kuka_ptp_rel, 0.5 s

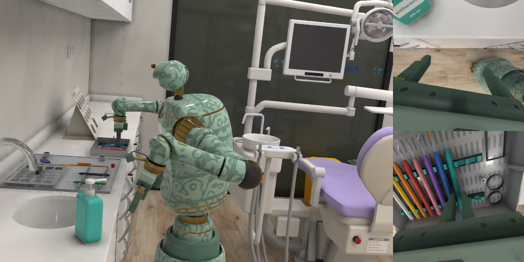R joints 116 108 -104 113 122 -110 48, 323 -549 37, 0 0 -100, -12 -99 0, 13. L joints -54 56 79 139 121 -103 28, 304 444 82, 32 -12 -94, -34 -94 0, 110. Torso joints 231. Base. Camera 450 1788 600, -23 -95 -19, -97 21 9

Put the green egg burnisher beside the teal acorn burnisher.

R: PTP_REL {A1 -3.51, A2 -5.55, A3 9.99, A4 11.77, A5 10.04, A6 -7.68, A7 21.24}
L: PTP_REL {A1 -0.86, A2 0.02, A3 0.53, A4 0.09, A5 -0.15, A6 0.68, A7 -0.29}
